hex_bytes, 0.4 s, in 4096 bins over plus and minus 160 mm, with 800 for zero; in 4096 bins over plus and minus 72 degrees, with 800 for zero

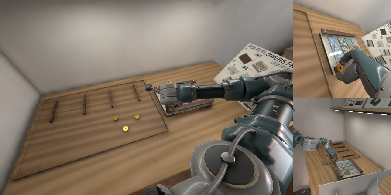R 125 492 391, 0 100 -1, 53 1 85, 31, tips 15 24 124, 24 70 125, 6 70 125, -10 41 66, -21 39 59. Base. Head -38 46. Camera 558, 0 72 69, 100 0 0

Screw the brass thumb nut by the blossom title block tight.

7FE7F07F58018012E8AE0800800800800800800800800800800800800800800800800800800800800
